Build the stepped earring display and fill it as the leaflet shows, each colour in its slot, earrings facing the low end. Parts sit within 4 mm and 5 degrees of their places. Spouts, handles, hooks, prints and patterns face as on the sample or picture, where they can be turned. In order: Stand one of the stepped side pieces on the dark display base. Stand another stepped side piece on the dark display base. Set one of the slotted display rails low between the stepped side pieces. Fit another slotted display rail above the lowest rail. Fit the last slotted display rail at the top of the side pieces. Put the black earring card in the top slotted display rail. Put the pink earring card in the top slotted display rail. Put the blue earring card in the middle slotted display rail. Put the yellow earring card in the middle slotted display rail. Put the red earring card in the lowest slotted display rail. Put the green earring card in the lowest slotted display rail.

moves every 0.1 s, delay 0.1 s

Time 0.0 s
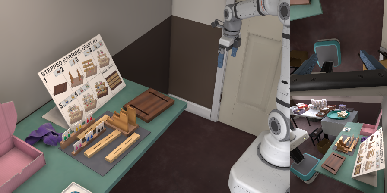C537 R589712599500600500563500578110e618615519

hold
B501500504
B505500513
B510500528
B514500544
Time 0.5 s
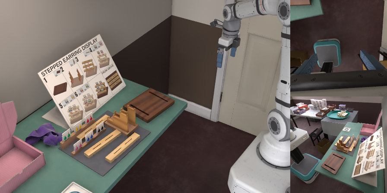C537 R587712599500600500562500578110e617615520

R498500500 B518501561
B522502575
R498500499 B525503587
B527503596
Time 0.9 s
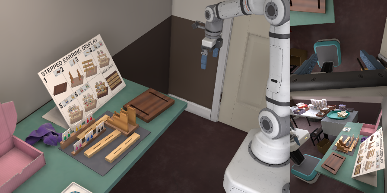C537 R565712596500600500552500586110e607615522

B529505601
B532507602
B529505598
B525506593
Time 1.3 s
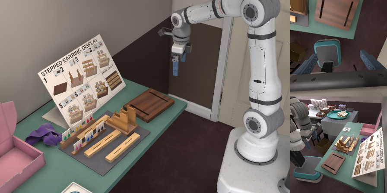C537 R530712583500600500530500595110e590615521

B526512574
B521510559
B514509547
R505499504 B512514525
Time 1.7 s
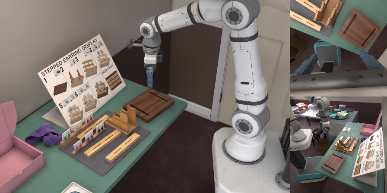C537 R503712565500600500507500600110e574615517

B509515516
B505515511
R502499503
hold
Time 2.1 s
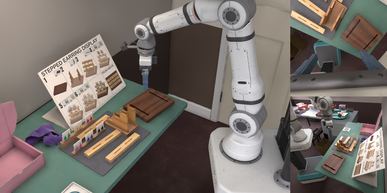C537 R499712562500600500503500600110e570615516

hold
hold
hold
hold
hold
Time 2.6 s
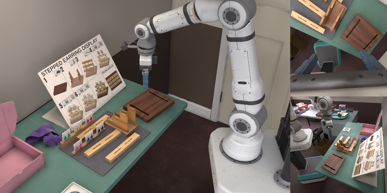C537 R499712562500600500503500600110e570615516

R494507500500492500488 B500500500
R488516500500483500500
R482525499500476500500
R478531499500472500500
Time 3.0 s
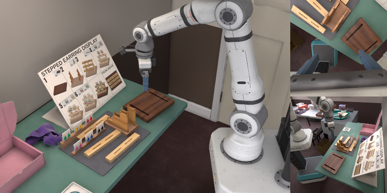C537 R496717562500600500487500599098e568616518

R476534499500468500500
R476534500500467501500
R477533500500468501500
R479529499500471500500
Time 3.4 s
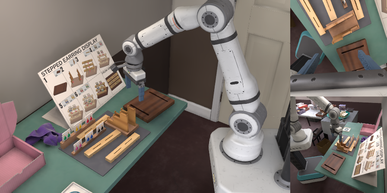C537 R485731561500600500443500582098e555621523

R483521499500477500500
R488514500500483501500
R494507500500491501500
hold
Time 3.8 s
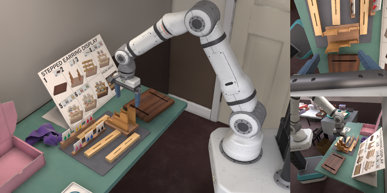C537 R479740561500600500420500560098e546627527

hold
hold
hold
R500505500
R500513500
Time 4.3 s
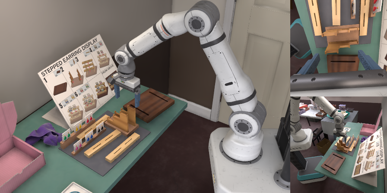C537 R478740561499600500420500559098e545627527

R500523500
R501531499
R501535499
R500534500
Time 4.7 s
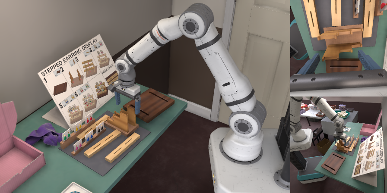C537 R478751561499600500420500560098e541630529

R500526500
R501517500501500500460
R500508500501500500460
R500504500500500500460
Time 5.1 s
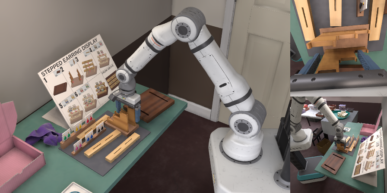C537 R479762561500600500420500560091e535635532

R500501500500500500460
R500500500500500500460
R500500500500500500490
R500500500500500500490
R500500500500500500490
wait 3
R500493500
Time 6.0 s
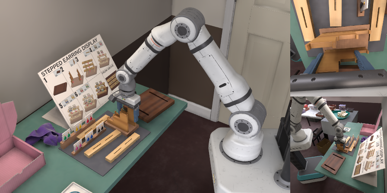C537 R478762561500600500420500560079e535635532

R500485500
R501482501500501500500
R502484502500504500500
R505486508500514500500
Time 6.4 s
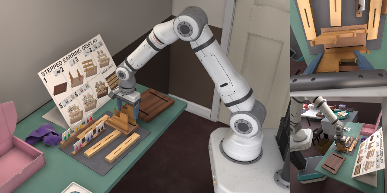C537 R479757561500600500420500560079e537633531

R509488515500527500500
R514490523500539500500
R517492527499548500500
R518494529499553500500
